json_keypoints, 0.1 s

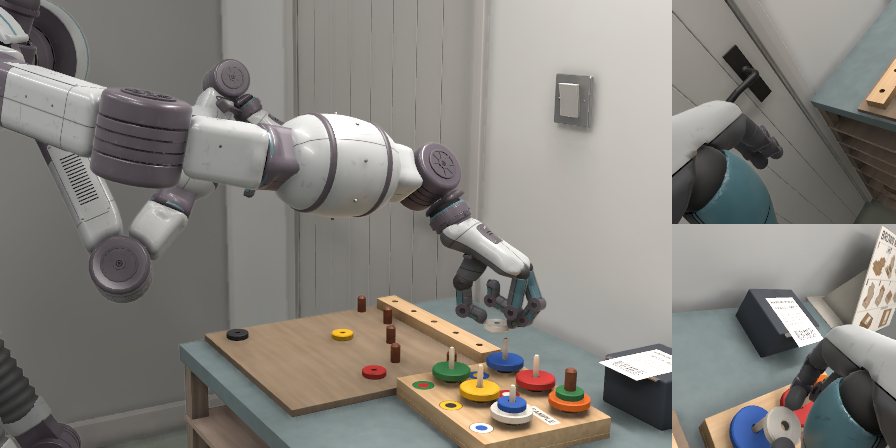R 902 -368 105, -1 -1 -100, 86 -50 -1, 17, tips 24 32 134, 26 83 136, 9 56 79. L 561 217 207, 0 0 -100, -100 0 0, 119, tips 21 13 152, 30 -130 154, 6 -130 154. Base. Camera 634 -1710 571, 2 97 -22, 100 -2 0
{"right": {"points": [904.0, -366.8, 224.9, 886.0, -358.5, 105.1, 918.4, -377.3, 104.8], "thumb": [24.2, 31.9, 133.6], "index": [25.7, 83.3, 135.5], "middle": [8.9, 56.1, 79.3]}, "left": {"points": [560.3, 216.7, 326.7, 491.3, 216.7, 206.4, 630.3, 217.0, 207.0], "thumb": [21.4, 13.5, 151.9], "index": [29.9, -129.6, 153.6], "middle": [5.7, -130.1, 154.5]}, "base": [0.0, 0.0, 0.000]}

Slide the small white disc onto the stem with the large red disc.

{"right": {"points": [929.0, -405.9, 230.8, 918.2, -403.0, 110.8, 938.4, -411.5, 110.8], "thumb": [24.5, 37.2, 131.6], "index": [26.6, 77.8, 133.4], "middle": [8.9, 56.0, 79.3]}, "left": {"points": [560.5, 216.8, 326.5, 491.5, 216.9, 206.2, 630.5, 217.1, 206.8]}}
